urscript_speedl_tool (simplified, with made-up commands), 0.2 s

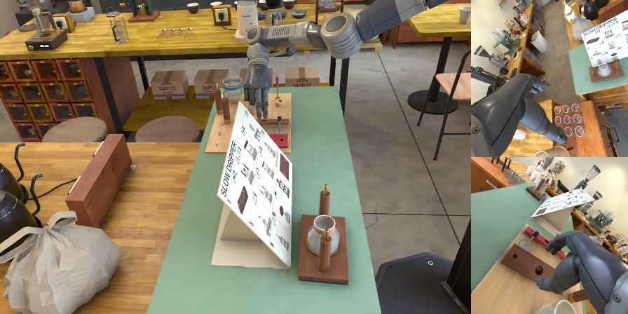R 34 629 1078, -3 97 -26, -10 -26 -96, 57, tips 15 11 124, 24 83 125, 6 83 126, -10 40 66, -21 39 59. L 382 264 395, 0 100 0, 97 0 24, 96, tips 15 12 123, 21 -106 124, 4 -106 125, -13 -107 122, -28 -104 102. Base. Camera 1613, -5 60 80, 100 8 0

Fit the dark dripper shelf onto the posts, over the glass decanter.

right: speedl(in_tool([-0.005, -0.017, 0.076, 0.00, 0.00, 0.00]), a=5)
right: rq_move(122)
right: set_thumb([0.000, 0.027, -0.002])
right: set_index([0.000, -0.021, 0.000])
right: set_middle([0.000, -0.026, 0.000])
right: set_ring([0.000, 0.000, 0.000])
right: set_little([0.000, 0.000, 0.000])
left: speedl(in_tool([0.000, 0.000, 0.000, 0.00, 0.00, 0.00]), a=5)
left: rq_move(0)
left: set_thumb([0.000, 0.000, 0.000])
left: set_index([0.000, 0.000, 0.000])
left: set_middle([0.000, 0.000, 0.000])
left: set_ring([0.000, 0.000, 0.000])
left: set_little([0.000, 0.000, 0.000])
set_base([0.000, 0.000, 0.00])
